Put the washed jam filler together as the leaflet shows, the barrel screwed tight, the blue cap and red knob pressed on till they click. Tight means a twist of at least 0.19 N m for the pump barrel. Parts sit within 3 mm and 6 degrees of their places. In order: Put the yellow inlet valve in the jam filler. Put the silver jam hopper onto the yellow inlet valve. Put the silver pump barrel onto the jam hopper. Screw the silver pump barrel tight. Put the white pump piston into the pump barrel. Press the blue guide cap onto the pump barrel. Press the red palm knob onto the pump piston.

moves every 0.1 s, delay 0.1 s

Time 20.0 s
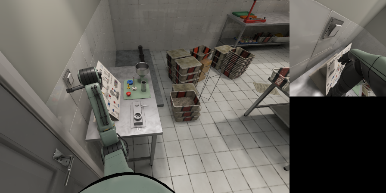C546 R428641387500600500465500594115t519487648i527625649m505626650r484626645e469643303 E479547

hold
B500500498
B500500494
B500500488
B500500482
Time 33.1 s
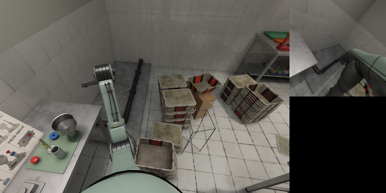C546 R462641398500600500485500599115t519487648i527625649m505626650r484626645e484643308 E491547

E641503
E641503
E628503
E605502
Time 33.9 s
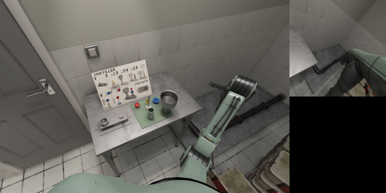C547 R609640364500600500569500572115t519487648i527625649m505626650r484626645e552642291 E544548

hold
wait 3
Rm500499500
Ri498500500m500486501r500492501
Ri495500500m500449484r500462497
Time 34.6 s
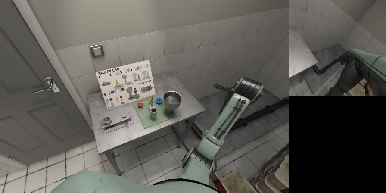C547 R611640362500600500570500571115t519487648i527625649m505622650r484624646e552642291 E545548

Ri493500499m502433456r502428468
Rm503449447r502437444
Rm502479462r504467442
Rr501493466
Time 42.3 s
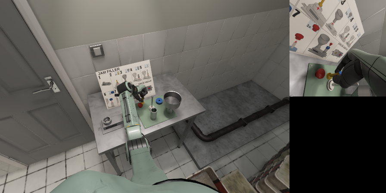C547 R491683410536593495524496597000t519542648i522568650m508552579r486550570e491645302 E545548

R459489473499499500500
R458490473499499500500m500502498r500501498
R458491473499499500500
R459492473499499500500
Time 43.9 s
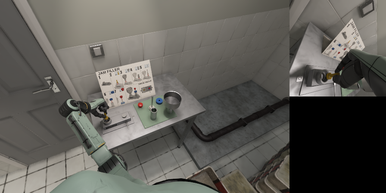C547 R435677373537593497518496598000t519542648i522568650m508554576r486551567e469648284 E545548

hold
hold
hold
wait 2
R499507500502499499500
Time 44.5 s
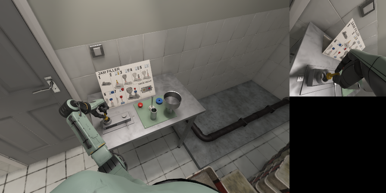C547 R435677373537593496518497598000t520542648i522568650m508554576r486552567e469648284 E545548

R497514500503499499500
R498517499503500499500
R499516499
R500514499
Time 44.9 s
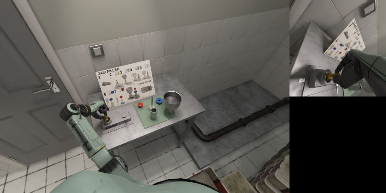C547 R435683373538592500518493598000t520542648i522568650m508554576r486552567e470649282 E545548

R500509500
R500506500
R500505500
hold
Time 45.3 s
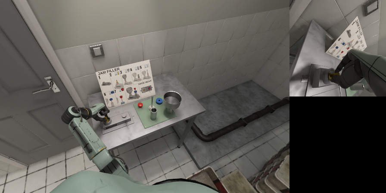C547 R435687373538592500518493598000t520542648i522568650m508554576r486552567e470650281 E545548

R500501500
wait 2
Rt502507498i501494498
Rt500502499i500498499
Rt500499500i500501500
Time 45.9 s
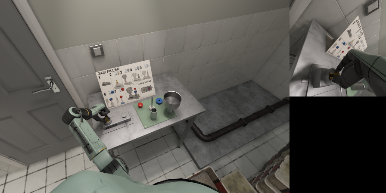C547 R434687373538592500518493598000t520542648i522568650m508554576r486552567e470650281 E545548

hold
Rt500499500i500501500
Ri500501500
Rt500497500i499503500
Rt500496500i499504500
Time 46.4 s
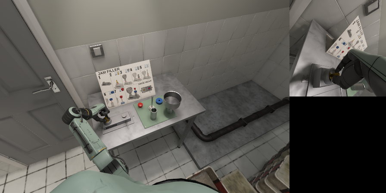C547 R434687373538592500518493598003t519540648i522570650m508554576r486552567e470650281 E545548

Ri499505500m500500502r500499502
Ri499504500m500499506r500497507
Rt500500501m500498509r500497508
Rr500499506
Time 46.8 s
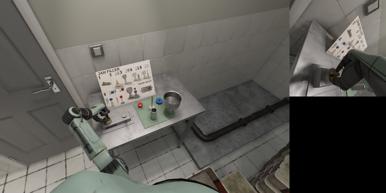C547 R434687373538592500518493598009t519536648i521575650m508553579r487549572e470650281 E545548

Rm500499504r500500503
Rm500500502
Rt500499500
R500498500
R500490500
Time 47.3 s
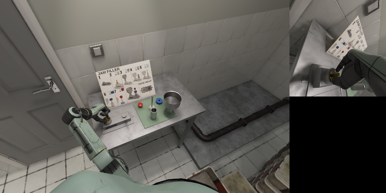C547 R434687373538592500518493598008t519537649i521576650m508552585r486549576e470650281 E545548

R503482500m500500501r500500501
R518478504500499502500i500501500m500500503r500500502
R534479508500499503500
R544481511500500504500m500500503r500499502
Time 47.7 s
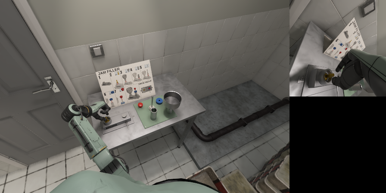C547 R440679375536593501517493598009t519536649i521577650m508552587r486549578e474651282 E545548

R548484512500500505500
R550486513500500505500r500500501
R550487512499500504500
R550488512499499504500
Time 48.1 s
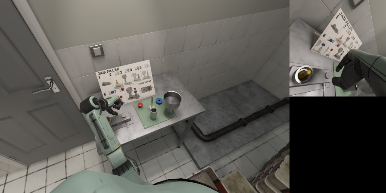C547 R461672380529596501517494598009t519536649i521577650m508552589r486548579e485654283 E545548

R549488512500499505500
R550488513500500505500
R550488512500500504500
R549489512500500504500
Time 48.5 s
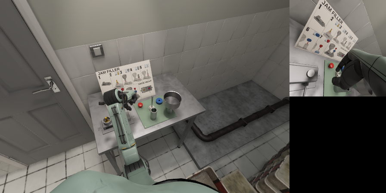C547 R483667386521598500516496599009t519536649i521577650m508552589r486549580e495655285 E545548

R548489512500500504500
R547489512500500505500
R547490512500500505500
R546491511500499504500
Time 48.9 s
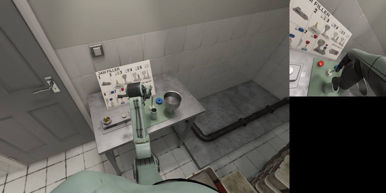C547 R504662391514599500516498599009t519536649i521577650m508552589r486549580e505654291 E545548

R544491511500499504500
R543491511501500504500
R542492510501500504500
R541493509500500504500
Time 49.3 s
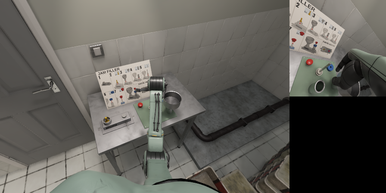C547 R523659396507600500515499599009t519536649i521577650m508552589r486549580e515650296 E545548

R539495509500500503500
R537497509500500503500
R534499509501500503500
R524503506501500502500
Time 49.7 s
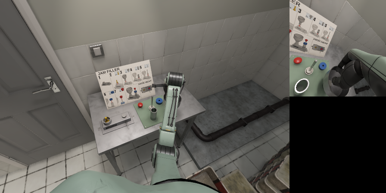C547 R540657400502600500514500599009t519536649i521577650m508552589r486549580e524646300 E545548

R514508503500500501500
R506506501
hold
hold
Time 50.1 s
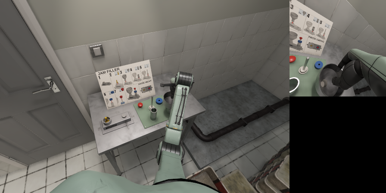C547 R546659402500600500514500599009t519536649i521577650m508552589r486549580e526646300 E545548

hold
Rt500491502i499513501m499501505r500500501
Rt499466502i499540497m498515527r499501515
Rt499441492i501558487m496555545r497530547
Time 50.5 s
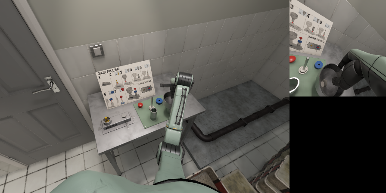C547 R546659402500600500514500599019t519531650i520585651m508552593r486548580e526646300 E545548

Rt498438480i505556479m497586533r496582550
Rt499455478i506539480m499586508r498601524
Rt501476482i506520487m501552491r500574496
Rt502491491i503509494m501521492r502527491
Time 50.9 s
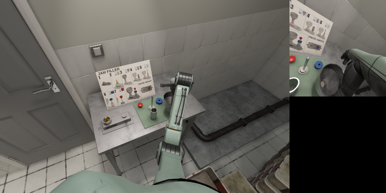C547 R545659402500600500514500599115t518462632i525650630m504645632r483637632e526646300 E545548

Rr501511493
Rr500506496
R500503500t500503502i500497503m500498503r500500502
R500511499501500500500t500506505i500493506m500494506r500493507
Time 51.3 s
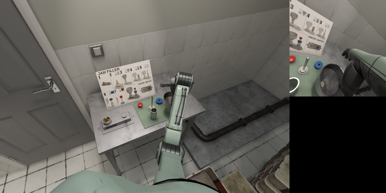C547 R546659402500600500514500599115t519457626i527655626m505655627r484656623e526646300 E545548

R500519498t500509509i500490509m500491509r500489510
R500523498t500511509i500489509m500489509r500489509
R500524499t500511509i500489509m500489509r500489509
R500521500t500510506i500492506m500492506r500495504
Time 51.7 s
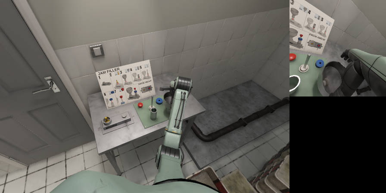C547 R545668401500600501514499599115t519467636i527644637m505645638r484643634e525649296 E545548

R500516500m500495504r500495504
R500508500t500504502i500496503m500496503
Rt500498500i500499501m500499500r500495503
Rt500495497i500496502m500497501r500499500
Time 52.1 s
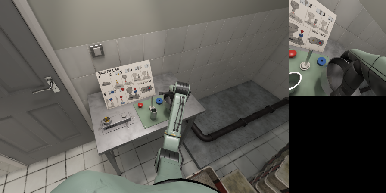C547 R545673401500600501514499599115t519476641i527637642m505637643r484637640e524650294 E545548

Rt500501499i500495502m500496501
Rt500500499i500498501m500498501r500498501
Rt500505503i500497503m500496503r500496503
hold
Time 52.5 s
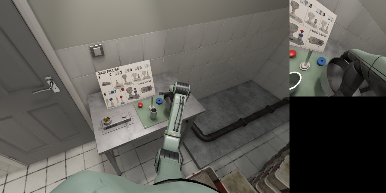C547 R545673401500600501514499599115t519475640i527633644m505634644r484635640e524650294 E545548

Rt500504502i500495503m500496503r500495503
Rt500503502i500500499m500495503r500495503
Rt500504502r500495503
Rt500504502m500495502r499495501
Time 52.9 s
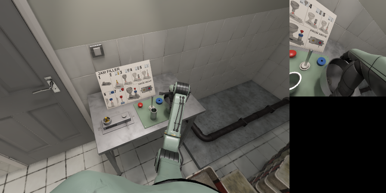C547 R545673401500600501514499599115t519479643i527631646m505629648r484629644e524650294 E545548

Rt500505503m500495501r499494500
Rt500504503i500501500m500495501r500495500
Rm500501500r500498500
Rt500514503i500493502m500497500r500503500
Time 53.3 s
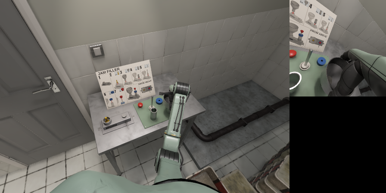C547 R545673401500600501514499599115t519480645i527634644m505626650r484622645e524650294 E545548

Rt500528505i500485504m500492501r500503500
Rt500533504i499481505m500488501
Rt500527503m500487501
Ri499484505m500485502
hold
R500500500t499522503
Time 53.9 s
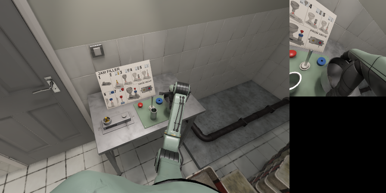C547 R545673401500600501514499599115t520492647i527631645m505626650r484625645e524650294 E545548

R500498500
R500494500
R500487500
R500477500
R500463500i499480505m502484501
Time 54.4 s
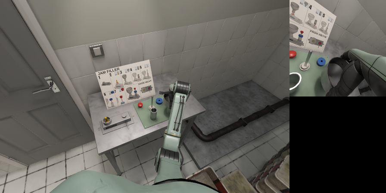C547 R545670401500600501514499599115t520492648i527632645m504627650r484625645e525649295 E545548

R497454499
R487454496
R474461493
R462472490
